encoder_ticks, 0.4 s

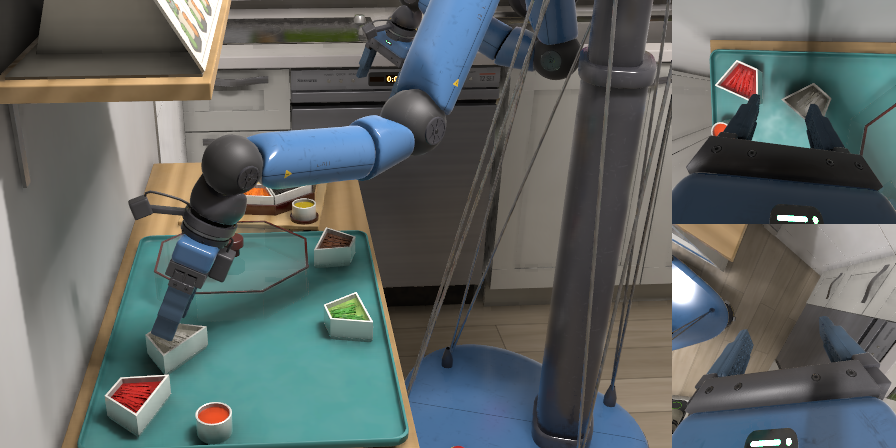R joints 12 -22 136 0 -93 107, 359 -275 916, 35 -8 -93, 81 -48 34, 94. L joints 55 22 77 9 -77 134, 436 671 874, 34 22 -91, 20 -97 -16, 65. Torso joints 717. Base. Camera -9 1533 1479, 22 -87 -44, -97 -25 0
2183,1801,3592,2046,990,3271,94,2679,2304,2930,2152,1166,3574,65,717,0,0,2048

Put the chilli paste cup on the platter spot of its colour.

2182,1801,3592,2046,989,3271,94,2833,2377,2791,2256,1179,3532,65,716,0,0,2048
